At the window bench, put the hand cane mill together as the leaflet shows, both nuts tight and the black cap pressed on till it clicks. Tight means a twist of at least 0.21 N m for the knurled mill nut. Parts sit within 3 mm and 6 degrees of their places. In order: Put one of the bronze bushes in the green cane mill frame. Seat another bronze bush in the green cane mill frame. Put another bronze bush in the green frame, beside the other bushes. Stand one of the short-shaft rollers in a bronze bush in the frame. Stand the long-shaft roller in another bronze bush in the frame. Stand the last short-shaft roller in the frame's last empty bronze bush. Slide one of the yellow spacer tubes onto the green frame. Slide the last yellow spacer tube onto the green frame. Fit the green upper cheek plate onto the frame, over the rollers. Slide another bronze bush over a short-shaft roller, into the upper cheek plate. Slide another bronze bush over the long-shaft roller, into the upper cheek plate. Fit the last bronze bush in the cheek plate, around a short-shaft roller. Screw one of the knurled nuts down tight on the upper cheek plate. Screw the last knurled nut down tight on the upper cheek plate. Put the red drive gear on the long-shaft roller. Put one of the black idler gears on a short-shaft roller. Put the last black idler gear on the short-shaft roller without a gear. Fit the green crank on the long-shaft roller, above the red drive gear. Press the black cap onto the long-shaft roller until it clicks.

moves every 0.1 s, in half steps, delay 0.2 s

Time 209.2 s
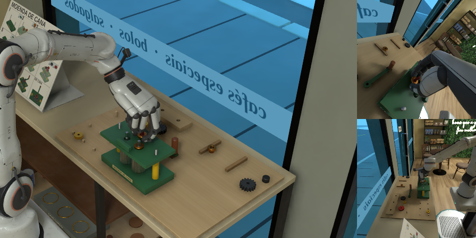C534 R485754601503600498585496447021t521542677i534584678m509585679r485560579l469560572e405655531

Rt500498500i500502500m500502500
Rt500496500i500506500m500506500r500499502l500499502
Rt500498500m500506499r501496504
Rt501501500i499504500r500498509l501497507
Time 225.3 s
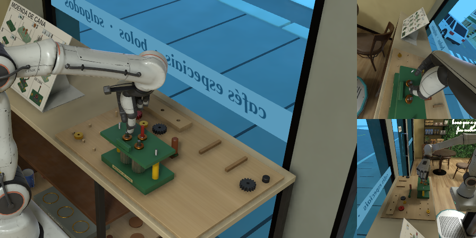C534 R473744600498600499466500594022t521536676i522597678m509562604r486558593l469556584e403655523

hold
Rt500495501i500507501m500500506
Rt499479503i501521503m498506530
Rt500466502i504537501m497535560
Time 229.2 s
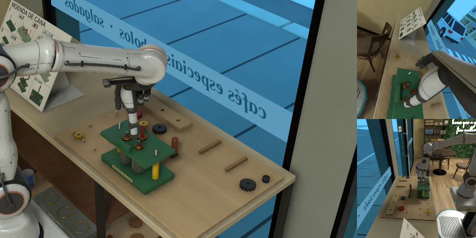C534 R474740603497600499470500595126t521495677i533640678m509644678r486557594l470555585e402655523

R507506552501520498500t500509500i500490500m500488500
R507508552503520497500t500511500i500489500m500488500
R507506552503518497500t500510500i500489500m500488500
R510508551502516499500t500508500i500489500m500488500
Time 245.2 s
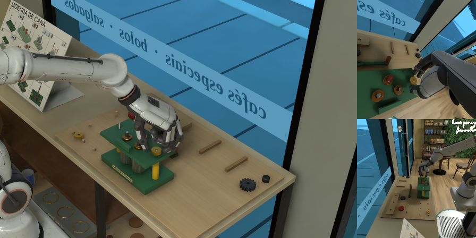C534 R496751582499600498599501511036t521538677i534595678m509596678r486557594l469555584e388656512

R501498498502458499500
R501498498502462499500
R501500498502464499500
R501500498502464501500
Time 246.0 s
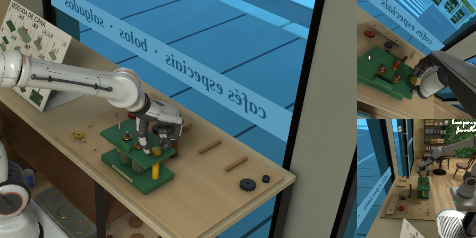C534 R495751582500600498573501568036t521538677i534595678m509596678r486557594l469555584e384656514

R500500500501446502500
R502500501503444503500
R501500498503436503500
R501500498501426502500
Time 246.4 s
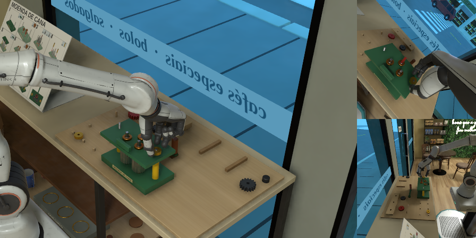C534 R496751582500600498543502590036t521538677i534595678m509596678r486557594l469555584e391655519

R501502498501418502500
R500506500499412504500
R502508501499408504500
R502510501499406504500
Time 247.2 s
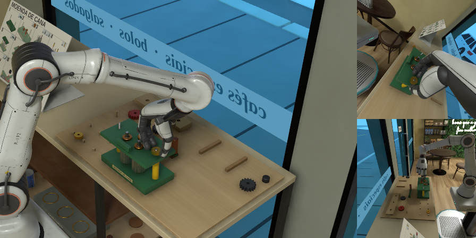C534 R496753582501600500430501572036t521538677i534595678m509596678r486557594l469555584e426659530

R498502499499484502500
R498502499499492502500
hold
hold
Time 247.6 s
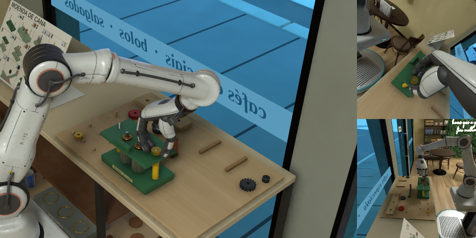C534 R496754582499600500419500559036t521538677i534595678m509596678r486557594l469555584e432662533

R499498498
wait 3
Rt500505500i500496500m500495500
R496500499
Ri500496500m500495500
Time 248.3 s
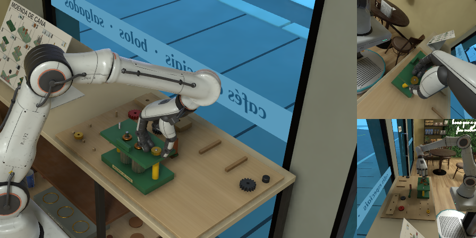C534 R496754581499600499419500559036t521538677i534595678m509595678r486557594l469555584e432662533

Rt500504500i500496500m500495500
Rt500499500i500496500m500495500
Ri500496500m500495500
Ri500495500m500500499
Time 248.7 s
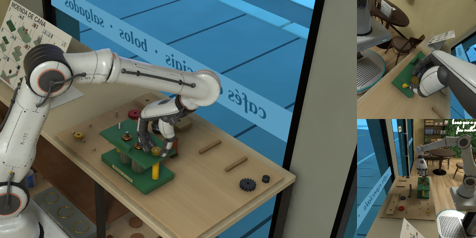C534 R496754581499600499419500559026t521542677i534589678m509589678r486557594l469555584e432662533

R501500498500504500500m500501500
R501500498501530498500i500495500
R499500498501560498500t501509498i499497499m500495499r500500498l501500499
R497498497501582498500t502517496i498493497m500491497r500500496l501501496
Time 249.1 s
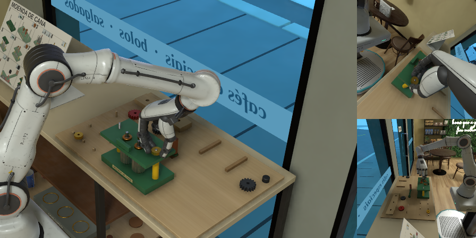C534 R496754582499600499422500562025t521540677i534586678m509588678r486557594l469555584e432662533

R499498498501594498500t502524493i498490496m499487495r500500496
R499496498501598496500t502523493i498489496r500500496l501501496
R499496498501598496500m499487495r500500496l501501497
R499496498501588496500r500500496l501501497
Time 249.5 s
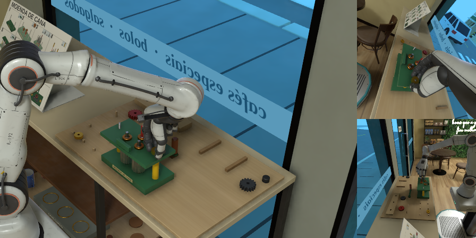C534 R495754581498600498473502596020t521544676i534584678m508587678r486557590l470556581e419657527

R499496498502578494500r500501496l500501497
R499496498502570494500r500501496l500501497
R499496498501562496500
R499496498499554496500m500487494r499501496l500501497
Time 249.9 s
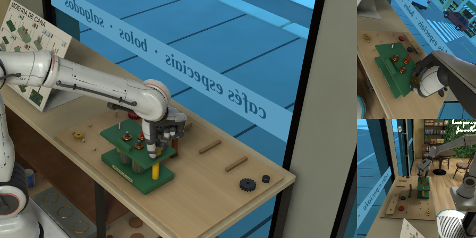C534 R495754582498600499536502593020t521545676i534584678m508587678r486558585l470558577e399655521

R499496498499548498500
R499496498499542498500
R499496496499540498500r500502498l500501499
R499496496499538498500
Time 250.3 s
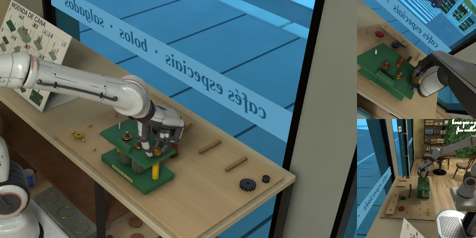C534 R495754582498600500569502572020t521545676i534585678m508587678r486558581l469559573e388656517

R499496498499536498500
R499496498499536498500
R499496498498536499500
R499496498498534499500
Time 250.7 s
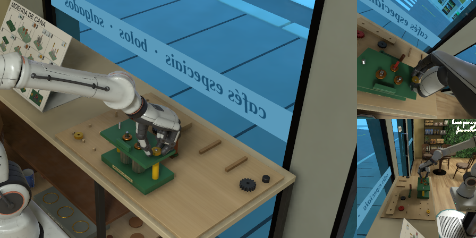C534 R495754582499600500587501550020t521545676i534585678m508587678r486560580l469560572e384656513

R499496496498534499500
R499496496498536499500
R499496498498540499500
R499496498498544499500
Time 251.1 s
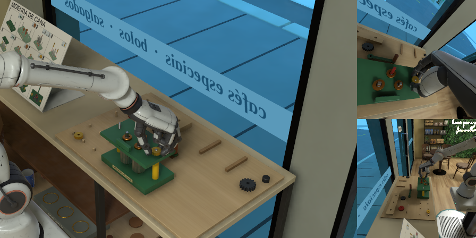C534 R496754582500600500597501525020t522545676i534585678m508587678r486560580l469560572e385656511

R499496498498548499500t500520493i497488496r499501499
R499496498498560501500
R499496496498572501500
R499496496498584501500
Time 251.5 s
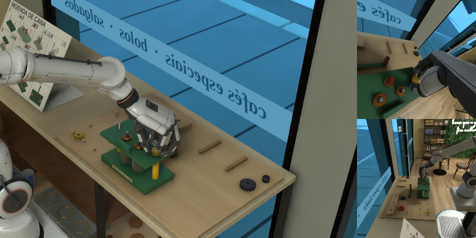C534 R496754582500600500600500491020t522545676i534585678m508587678r486560579l469560572e389656512

R497496497498594501500
R499496498498596501500
R499496498498594501500
R497496497499594502500
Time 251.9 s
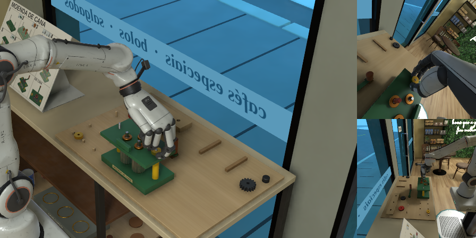C534 R496754582501600500573499432020t522545676i534585678m508587678r485561579l469560572e402655524

R497496497499594504500
R497496497499594504500
R497498497501598502500
R497496497501600502500
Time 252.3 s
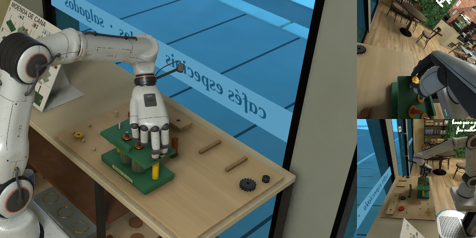C534 R497754582502600499511499401020t522545676i534585678m508587678r485561579l469560572e417659541

R497496497501598502500
R496498499501598502500
R496496499501598502500
R496496499501600502500
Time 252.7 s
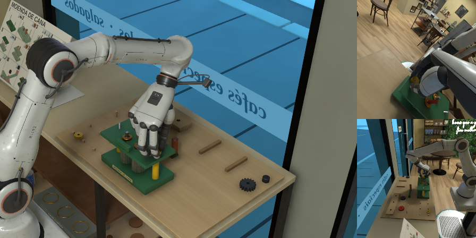C534 R497754582502600498447499415020t521544676i534584678m508587678r485561579l469560572e431665548

R496496499504596501500
R496496499504580499500
R496496499504562499500
R498496501502536499500
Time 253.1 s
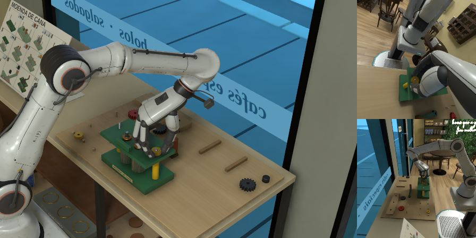C534 R496754581500600497403499474020t521544676i534584678m508587678r485561579l469560572e440668545

R498496501502512499500
hold
Rt500522494i498490497
Rt500517495i498492497m500490496
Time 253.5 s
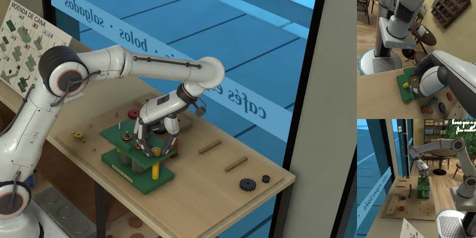C534 R496754581499600498400500505020t521544676i534584678m508587678r485561579l469560572e439667541

R498494501t500507498i499497499m500496498
Rt500499500i500501500m500501500
Rt500499500i500501500m500501500
Rt500499500i500501500m500502500
Rt500498500i500501500m500502500
R499498498500494500500t500495500i500505500m500506500r500499501l500499501
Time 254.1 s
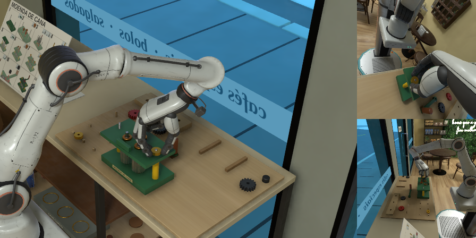C534 R496754581500600498400500505023t521542676i534586678m508588678r485561579l469560572e439666541

R499492498500468500500t500494500i499509500m500506500r500500505l501497504
R499486498500438500500t500496500r500498505l502496506
R498486499500418500500t500501500i500503500r500497509l501498505
R498490499498406499500t500502500r500499506
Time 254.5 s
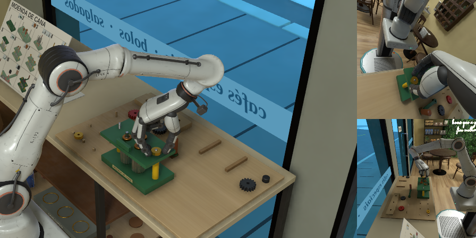C534 R496753581500600499400500494034t521537676i534592678m508593678r485560581l469559574e439667542

R498494499496402499500r500500505l500500502
R498496499496402499500r500500503l501500502
R499498498496402499500r500500503l501500502
R499498498496402499500r500500503l501500502
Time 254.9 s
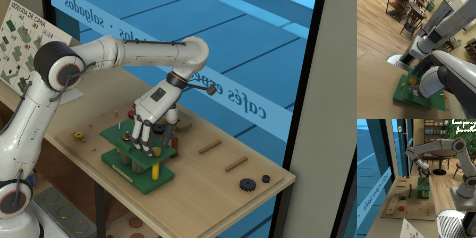C534 R496751582500600500425501434036t521538676i534595678m508595678r486558589l469556579e435666547

R499498498496402499500r500500502l500500502
R499496498498402499500l500500503
R499496498498400499500
R499496498499402498500
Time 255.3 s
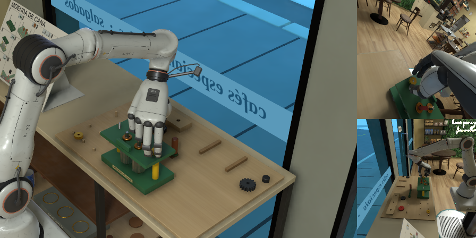C534 R496751582500600500488500401036t521538676i534595678m508595678r486558593l470556582e423661545

R499496498501402498500l501499501
R499496498501402498500
R499498498501402498500
R499498498501402498500
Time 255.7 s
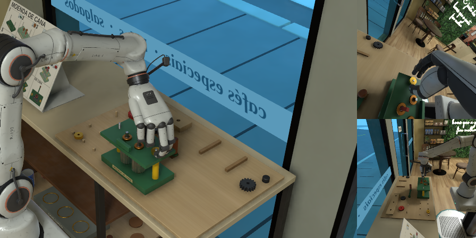C534 R496751582500600499551499414036t521538676i534595678m508595678r486558593l469556584e408656531

R499496498502410499500
R497498497503418497500
R499498498503430497500
R499498498502438499500
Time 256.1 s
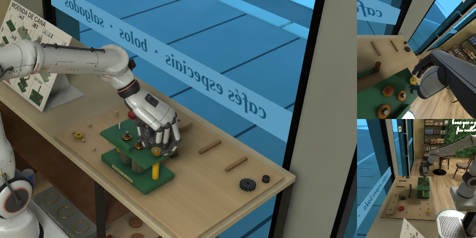C534 R496751582498600498597501477036t521538676i534595678m508595678r486557593l470555585e393655515

R501498498502446499500
R501498498502452499500
R501498498502458499500
R501498496502462499500
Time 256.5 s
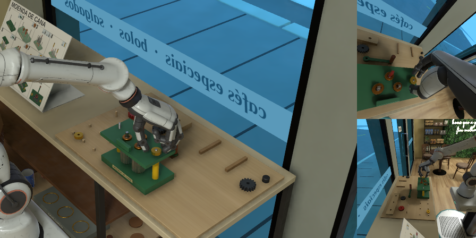C534 R496751582499600498597502525036t521538676i534595678m508595678r486557593l470555585e385656511

R501498496502464499500
R501500498502462499500
R501500498502462501500
R501500498502460501500
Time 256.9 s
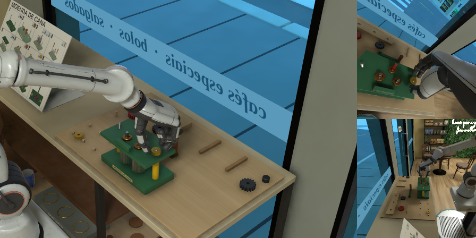C534 R495751581499600498585502552036t521538676i534595678m508595678r486557593l470555585e383657513

R501500498502456501500
R501500498502454501500
R502500499502448501500
R502500499501442502500
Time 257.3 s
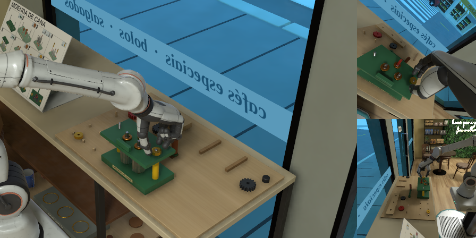C534 R495751582500600499565501576036t521538676i534595678m508595678r486557593l470555585e386656516

R501502498499436502500
R501502498499428502500
R501504498501418502500
R501506498501410504500
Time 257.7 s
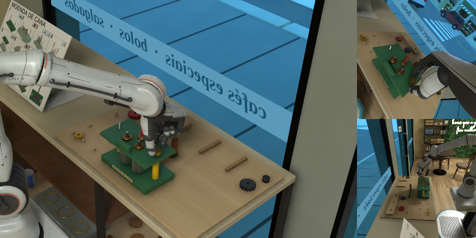C534 R495751581500600499527501596036t521538676i534595678m508595678r486557593l470555585e397655521

R501508498499408504500
R502510499499406504500
R500512500499416504500
R500510500497440503500
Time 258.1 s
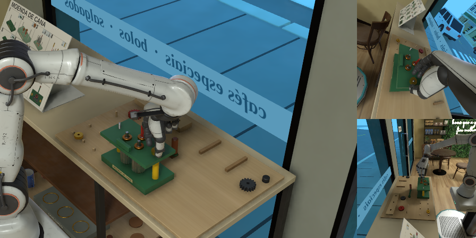C534 R495751581501600500464501593036t521538676i534595678m508595678r486557593l470555585e416656526

R500506500497462503500
R501504498497474503500
R499502498497484503500
R498500499499492502500
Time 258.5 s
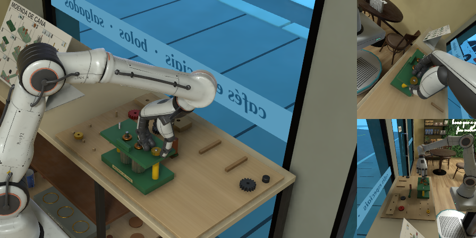C534 R496753582500600500425500566036t521538676i534595678m508595678r486557593l470555585e430661532

R499500498500496500500
R499500498
hold
hold
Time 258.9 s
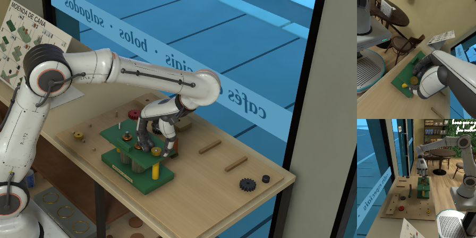C534 R496754581500600499419500559036t521538676i534595678m508595678r486557593l470555585e432662533

hold
R499500498t500504500i500494500m500495500
R499502498
Rt500504500i500494500m500495500
R498500499t500503500i500494500m500495500
Rt500503500i500494500m500495500
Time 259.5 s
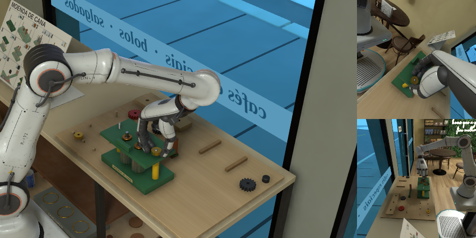C534 R496754581499600499419500559029t521541676i534590678m508592678r486557593l470555585e432662533

Rt500500501i500499500m500495500
Rt500503499i499497499m500498499
R499500498500504500500t501513496i498493497m500495497r500500497l500501497
R499500498500530500500t501518495i498490497m500493496r500500496l501501496
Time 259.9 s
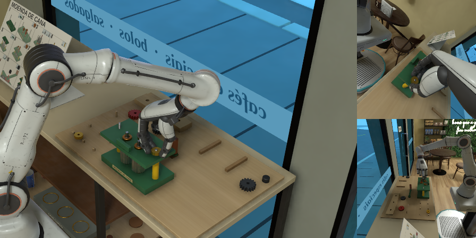C534 R496754581499600499419500559024t521542677i534586679m508587679r486557593l470555585e432662533

R499498498500560500500r500500496
R499496498501582498500t502517495i498490497m500492497r500500496l501501496
R499496498501594498500t503520494i498489496m500490496r500500496
R499496498501600496500t504522493i498488496m499489496r500501496l501501497
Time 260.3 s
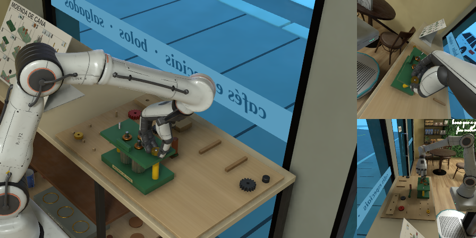C534 R496754581498600498440501580020t520544676i534585678m509587677r486557589l470556581e428660531

R499498498501596496500t504523493i498487496r500501496l500501497
R497496497501588496500r500501496l500501497
R497496497502580494500r500501496l500501497
R498498499502572494500
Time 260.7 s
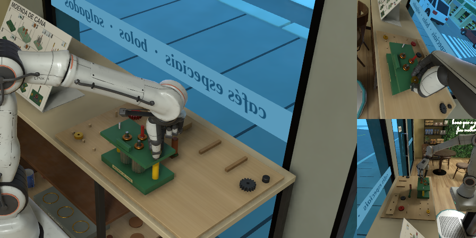C534 R495754582497600498507502600020t521545676i534585678m508587678r486558585l470558576e409655524

R499498498501562496500m500488495r499501497l500501497
R499498498499554496500
R499498498499548498500r499502498
R499498498499542498500
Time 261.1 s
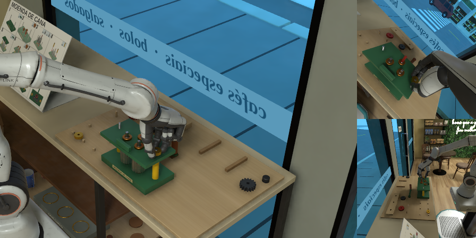C534 R495754582498600500556502583020t521545676i534585678m508587678r486559581l469559573e392655519

R499498498499540498500
R496498499499538498500
R498498499498536499500
R499498498498534499500
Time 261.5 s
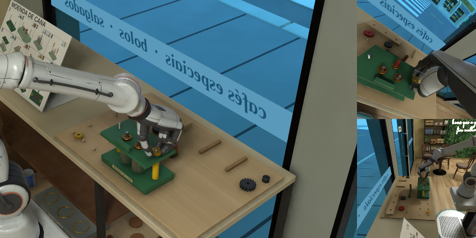C534 R496754582499600500579501561020t521545676i534585678m508587678r485560579l469559572e386656515

R499498498498534499500
R496498499498536499500
R498498499498536499500
R499498498498536499500
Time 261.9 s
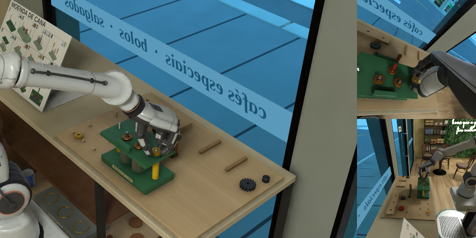C534 R496754582499600500592501538020t521545676i534585678m508587678r485560579l469559572e384656512

R499498498498538499500
R498498499498542499500
R498498499498548501500
R499498498498560501500
